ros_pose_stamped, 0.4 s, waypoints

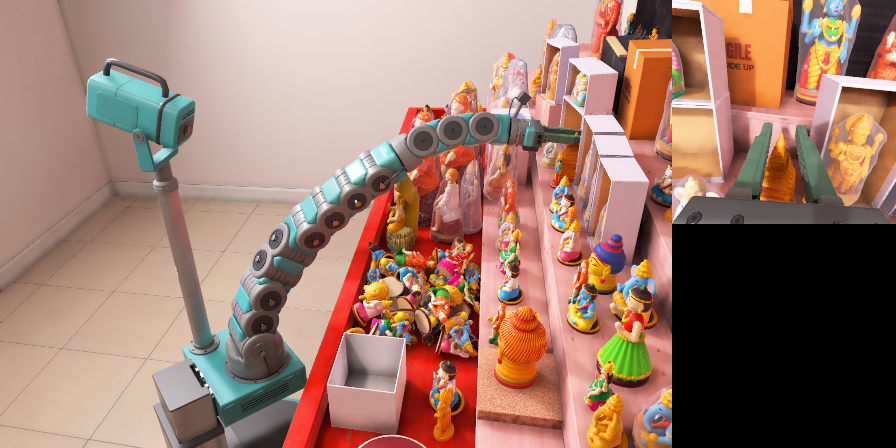R 795 -395 312, 75 -65 -10, -66 -76 0, 29. Camera -332 -1190 851, 43 76 -50, 85 -53 -7
pose: {position: {x: 0.7953, y: -0.3946, z: 0.3115}, orientation: {x: 0.695, y: -0.259, z: 0.628, w: 0.236}}
gripper: {position: 0.0286}

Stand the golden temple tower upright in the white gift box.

pose: {position: {x: 0.7952, y: -0.3946, z: 0.3115}, orientation: {x: 0.696, y: -0.259, z: 0.628, w: 0.235}}
gripper: {position: 0.0000}
